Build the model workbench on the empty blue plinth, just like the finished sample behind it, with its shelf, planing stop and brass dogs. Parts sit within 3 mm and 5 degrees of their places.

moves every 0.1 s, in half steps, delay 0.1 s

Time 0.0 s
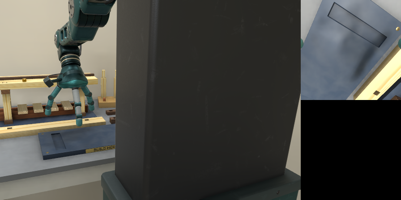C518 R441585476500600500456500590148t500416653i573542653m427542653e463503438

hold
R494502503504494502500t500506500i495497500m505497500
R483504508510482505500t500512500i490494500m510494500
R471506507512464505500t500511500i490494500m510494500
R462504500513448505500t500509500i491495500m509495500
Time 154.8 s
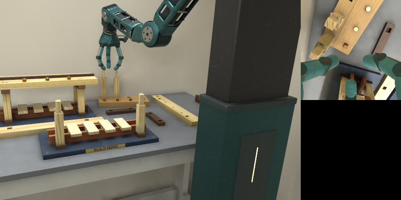C518 R455563580500600499523499403042t500471653i525515653m475514652e505517517

R462502558
R475500539
R487500519
hold
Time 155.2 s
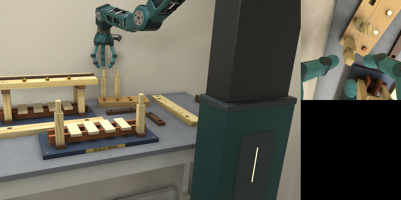C518 R449563589500600499522499402042t500471653i525515653m475514652e499507524

hold
R502500499
R500502500
R500516500
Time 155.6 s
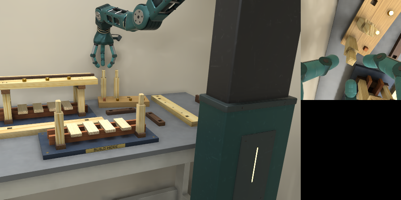C518 R449563589500600500522500402042t500471653i525515653m475514652e499507524

R500532500
R502550496
R502560496503500500500
R502562496
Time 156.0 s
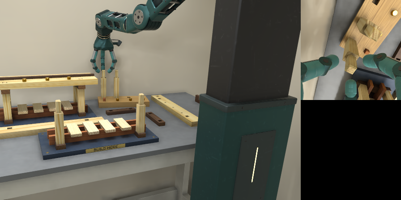C518 R449573588500600500522500402042t500471653i525515653m475514652e499508524

R499554498
R500542500
R500532500t500503500i497498500m502499500
R500518500t500505500i495497500m504498500
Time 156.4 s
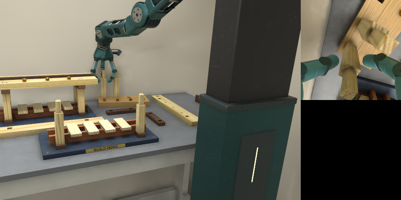C518 R450582588500600500522500402041t500471653i525514653m475514652e497505525

Rt500505500
Rt500505500i495497500m504498500
Rt500505500i495497500m504498500
Rt500505500i495497500m504498500
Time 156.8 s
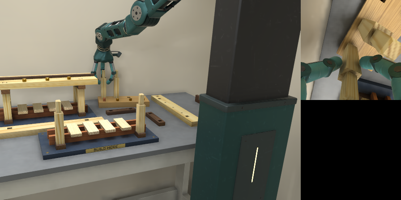C518 R449583588500600501522501402029t500478653i519511653m480512652e497504526

Rt500505500i495497499m504498500
Rt500503499i496497498m503498499
Rt500506497i491495495m509495496
Rt500509495i486492492m514492492
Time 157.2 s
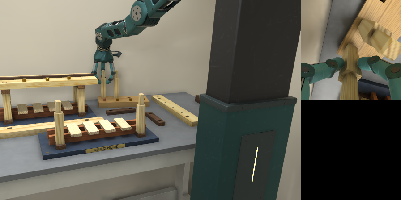C518 R449583588500600501522501402024t500481652i517510653m481511653e497504526

Rt500510495i486492492m515492492
hold
Rt500508496
Ri486492493
hold
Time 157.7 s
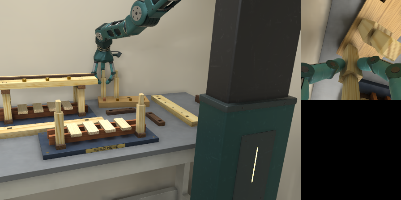C518 R449583588500600501522501402023t500482651i517510652m482511652e497504526

R500498500
R500482500
R501462502
R500430500
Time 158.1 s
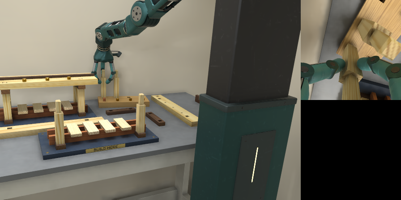C518 R449579588500600501522501402023t500482651i517510652m482511652e498507524

R502404499
R500384497
R498378494
R486382478499498498500i485493493m514493493
